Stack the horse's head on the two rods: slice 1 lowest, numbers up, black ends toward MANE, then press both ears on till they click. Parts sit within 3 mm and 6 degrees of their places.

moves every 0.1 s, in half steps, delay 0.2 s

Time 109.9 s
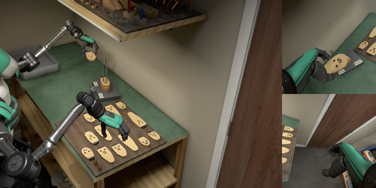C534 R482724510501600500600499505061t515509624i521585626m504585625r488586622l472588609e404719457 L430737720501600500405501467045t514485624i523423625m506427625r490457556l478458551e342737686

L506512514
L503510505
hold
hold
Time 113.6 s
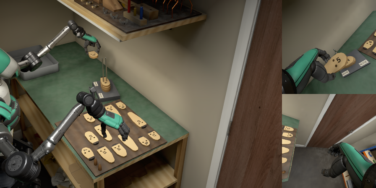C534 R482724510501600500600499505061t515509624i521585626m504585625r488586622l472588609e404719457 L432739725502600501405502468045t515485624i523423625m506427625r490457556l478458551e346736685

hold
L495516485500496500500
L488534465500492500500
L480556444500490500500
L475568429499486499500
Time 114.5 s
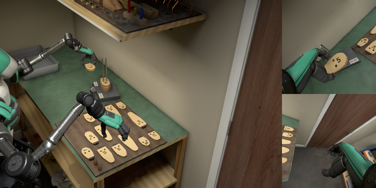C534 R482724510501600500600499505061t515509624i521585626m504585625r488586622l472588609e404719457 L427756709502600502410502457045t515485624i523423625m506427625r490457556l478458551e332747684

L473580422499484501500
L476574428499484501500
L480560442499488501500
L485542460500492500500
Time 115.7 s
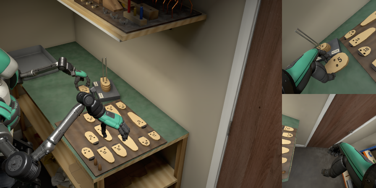C534 R482724510501600500600499505061t515509624i521585626m504585625r488586622l472588609e404719457 L419780685501600501418501443044t515484624i523424625m506428625r490457556l478458551e318761676

R497452500e497454503 L497452500t500482497e502466491
R499444499e499452504 L499446499e504462493
R500452500e497456503 L501452499e504462493
R501456501e497456503 L500454500e503460494
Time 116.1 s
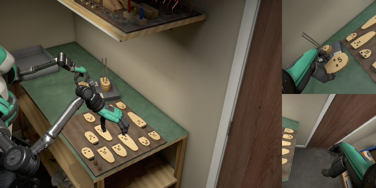C534 R481715509501600500600499505061t515509624i521585626m504585625r488586622l472588609e404712458 L419772685502600501418502443044t514484624i523424625m506428625r490457556l478458551e318755675

R501458501e496456502 L500456500e501462493
R500458500e494456500 L500458500e501462493
R500460500e494456500 L500462500e501462493
R500460500e496458499 L500460500e500462494
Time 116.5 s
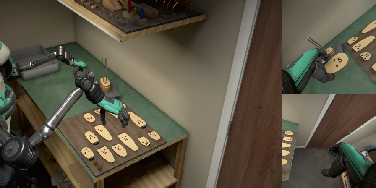C534 R482705510501600500600499505061t515509624i521585626m504585625r488586622l472588609e403703459 L419762685502600501418502443044t514484624i523424625m506428625r490457556l478458551e319747673

R500460500e497458500 L500460500e500462494
R501462499e496458499 L500460500e501462493
R501464499e496456499 L500462500e500464492
R500470500e494458497 L500470500e499466489
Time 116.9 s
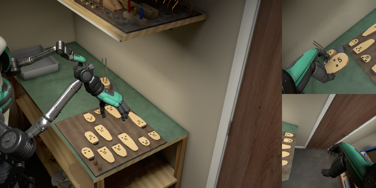C534 R482697510501600500600499505061t515509624i521585626m504585625r488586622l472588609e403694459 L419753685502600501418502443044t514484624i523424625m506428625r490457556l478458551e320739672

R500482500e494472497 L500482500e498478490
Le500492494
L499502499
hold
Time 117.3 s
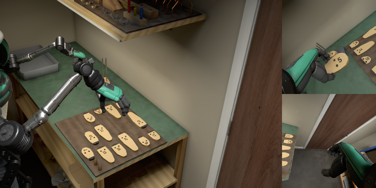C534 R482692509501600500600499505061t515509624i521585626m504585625r488586622l472588609e402685458 L419748685502600501418502443044t514484624i523424625m506428625r490457556l478458551e320732670

hold
hold
L493510483
L487526461
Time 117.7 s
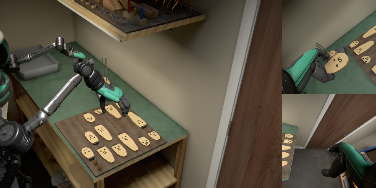C534 R482692509501600500600499505061t515509624i521585626m504585625r488586622l472588609e402686458 L419748685502600501418502443044t514484624i523424625m506428625r490457556l478458551e319733670

L478544437
L473554422
L470562414499500501500
L470564411
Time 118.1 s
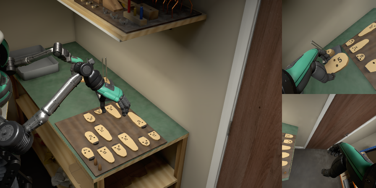C534 R482692510501600500600499505061t515509624i521585626m504585625r488586622l472588609e402686458 L416755676502600501418502443044t514484624i523424625m506428625r490457556l478458551e316735667

L470564411
L470564411
L470564411
L470564411
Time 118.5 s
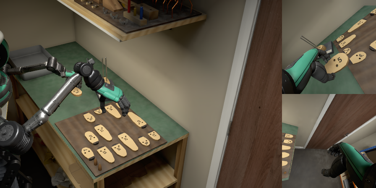C534 R482692509501600500600499505061t515509624i521585626m504585625r488586622l472588609e402686458 L410769657501600501418502443044t514484624i523424625m506428625r490457556l478458551e309741659

L470564411t502482497m500508498
L468564412
L472566418
L475568426
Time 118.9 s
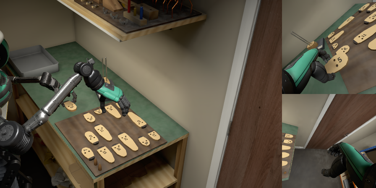C534 R482692509501600500600499505061t515509624i521585626m504585625r488586622l472588609e402686458 L404782638501600501418502443044t514484624i523424625m506428625r490457556l478458551e303745650

L482560449e487506475
L490546472e494502489
L497524492
L499508499
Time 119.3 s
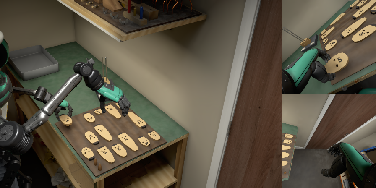C534 R482692509501600500600499505061t515509624i521585626m504585625r488586622l472588609e402686458 L400795625501600501418502443044t514484624i523424625m506428625r490457556l478458551e299748642

hold
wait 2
L500504500
L500508500
L500510500
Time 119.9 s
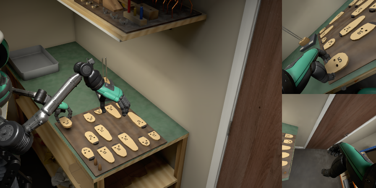C534 R482692509501600500600499505061t515509624i521585626m504585625r488586622l472588609e402686458 L399797624501600501418501443044t514484624i523424625m506428625r490457556l478458551e299748642

L500508500
L500510500
L500510500
L500510500
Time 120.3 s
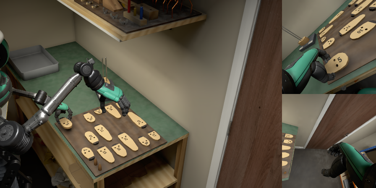C534 R482692509501600500600499505061t515509624i521585626m504585625r488586622l472588609e402686458 L400799624501600501418501443044t514484624i523424625m506428625r490457556l478458551e299748641

L500510500
L500510500
L499510499
L499510499
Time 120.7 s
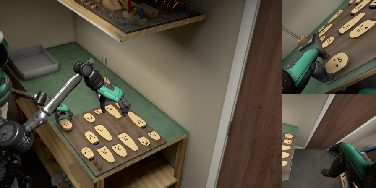C534 R482692509501600500600499505061t515509624i521585626m504585625r488586622l472588609e402685458 L400802624501600501418501443044t514484624i523424625m506428625r490457556l478458551e299748641

L500510500
L501508501
L500508500
hold
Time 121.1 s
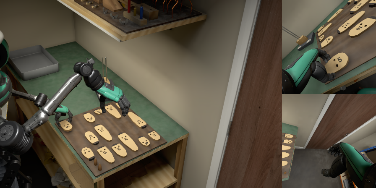C534 R482692509501600500600499505061t515509624i521585626m504585625r488586622l472588609e402685458 L399804624501600501418501443044t514484624i523424625m506428625r490457556l478458551e299749641

hold
hold
Lt501491499i500505499m500504499
L499498501t501500500i500501500m500501500
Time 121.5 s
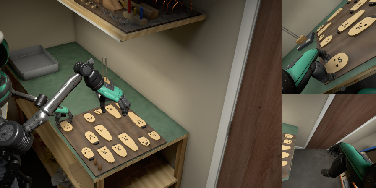C534 R482692509501600500600499505061t515509624i521585626m504585625r488586622l472588609e402685458 L399805624501600501418501443044t514484624i523424625m506428625r490457556l478458551e299749640

Lt500501500i500499500m500499500
Lt500501500i500498500m500498500
Lt500501500i500497500m500497500
Lt500502500i500497500m500497500
Lt500507500i500492500m500490500r500502504l501502502
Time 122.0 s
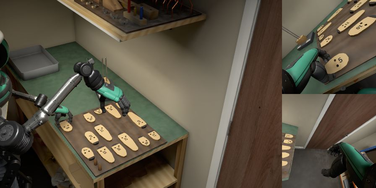C534 R482692509501600500600499505061t515509624i521585626m504585625r488586622l472588609e402685458 L399805624501600501418501443047t515486624i523422626m506426625r490457556l478458551e299749640

Lt500510500i500490500m500486500l501503503
Lt500507500r500502507l500502505
L500496500
L500484500r500500504l501500502
